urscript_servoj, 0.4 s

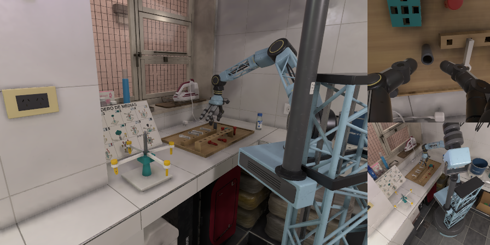R joints 30 52 47 81 -36 64 -89, 832 -23 107, -2 6 -100, -35 93 7, 39, tips 0 -32 176, 30 125 157, 0 30 179, -30 124 157. Torso joints 501. Base. Camera -502 727 503, 90 -34 -27, -35 -94 1
servoj([0.5306, 0.9162, 0.8180, 1.4136, -0.6275, 1.1117, -1.5612])
rq_move(190)
set_thumb([0.000, -0.032, 0.176])
set_index([0.030, 0.125, 0.157])
set_middle([0.000, 0.030, 0.179])
set_ring([-0.030, 0.124, 0.157])
set_torso([0.501])
set_base([0.000, 0.000, 0.0000])

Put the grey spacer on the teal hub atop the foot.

servoj([0.5238, 0.9358, 0.8026, 1.4201, -0.6385, 1.0839, -1.5566])
rq_move(191)
set_thumb([0.000, -0.031, 0.176])
set_middle([0.000, 0.029, 0.178])
set_base([0.000, 0.000, 0.0004])
